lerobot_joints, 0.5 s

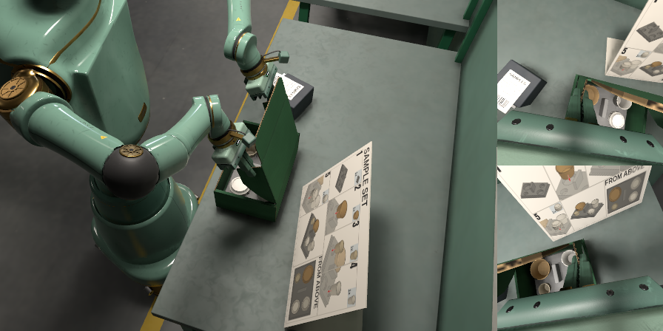R joints 106 33 -120 117 80 -82 131, 485 -154 219, 49 -9 -87, -20 -98 -1, 2. L joints 88 29 -98 106 77 -86 104, 521 84 216, 50 -6 -87, -11 -99 1, 2. Torso joints 403. Base. Camera 599 -761 1155, -11 55 -83, 99 17 -2
{"right_j1.pos": 106.0, "right_j2.pos": 32.6, "right_j3.pos": -120.1, "right_j4.pos": 117.3, "right_j5.pos": 79.8, "right_j6.pos": -82.3, "right_j7.pos": 130.6, "right_grip.pos": 2, "left_j1.pos": 88.0, "left_j2.pos": 29.0, "left_j3.pos": -98.4, "left_j4.pos": 106.2, "left_j5.pos": 76.8, "left_j6.pos": -86.2, "left_j7.pos": 104.4, "left_grip.pos": 2, "t1.pos": 402.9, "forward.pos": 0.0, "left.pos": 0.0, "turn_left.pos": 0.0}

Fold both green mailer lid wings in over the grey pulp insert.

{"right_j1.pos": 89.2, "right_j2.pos": 29.4, "right_j3.pos": -122.2, "right_j4.pos": 127.9, "right_j5.pos": 56.6, "right_j6.pos": -113.3, "right_j7.pos": 162.4, "right_grip.pos": 0, "left_j1.pos": 76.3, "left_j2.pos": 33.1, "left_j3.pos": -105.8, "left_j4.pos": 121.3, "left_j5.pos": 39.5, "left_j6.pos": -93.9, "left_j7.pos": 126.7, "left_grip.pos": 0, "t1.pos": 402.5, "forward.pos": -0.2, "left.pos": -0.2, "turn_left.pos": 0.0}
